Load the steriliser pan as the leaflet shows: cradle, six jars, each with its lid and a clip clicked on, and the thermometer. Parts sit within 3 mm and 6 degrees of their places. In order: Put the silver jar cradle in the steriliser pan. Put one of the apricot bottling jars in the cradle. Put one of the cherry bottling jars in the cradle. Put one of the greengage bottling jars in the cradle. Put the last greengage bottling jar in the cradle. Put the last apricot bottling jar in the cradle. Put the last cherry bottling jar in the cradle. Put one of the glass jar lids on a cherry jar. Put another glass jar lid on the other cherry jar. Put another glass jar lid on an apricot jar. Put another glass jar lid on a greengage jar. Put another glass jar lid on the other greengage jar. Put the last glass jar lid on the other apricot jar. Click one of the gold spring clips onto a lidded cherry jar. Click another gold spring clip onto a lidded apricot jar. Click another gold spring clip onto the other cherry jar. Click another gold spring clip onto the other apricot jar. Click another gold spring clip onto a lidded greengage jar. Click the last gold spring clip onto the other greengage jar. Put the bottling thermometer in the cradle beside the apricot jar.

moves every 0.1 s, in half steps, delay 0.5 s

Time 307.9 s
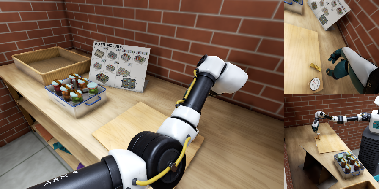C535 R557593364500600500476500597027t515526624i524568625m506568625r490540566l478539559e509565288

R494542492
R494540492
R496526493
R496514493
hold
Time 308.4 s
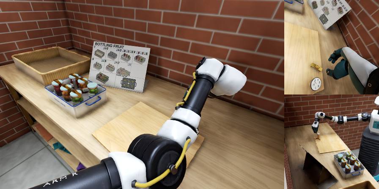C535 R557596363500600500476500597027t515526624i524568625m506568625r490540566l478539559e510567286

R496500496
hold
hold
hold
R489498495t500504500i500496500m500496500
